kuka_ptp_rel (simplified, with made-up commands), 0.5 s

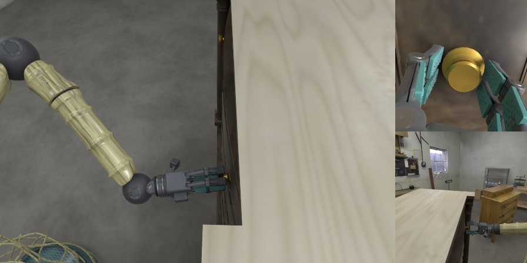R joints 100 -9 -56 120 -148 -59 -27, 597 -762 81, 51 -86 1, -19 -10 98, 57. Torso joints 761. Camera 288 -892 772, 51 30 -81, 43 -90 -6

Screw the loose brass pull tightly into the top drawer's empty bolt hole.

PTP_REL {A1 -8.70, A2 -4.69, A3 -8.64, A4 0.16, A5 -1.38, A6 5.61, A7 -27.52}
GRIP(32.3)
SET_torso({t1 -4.1})
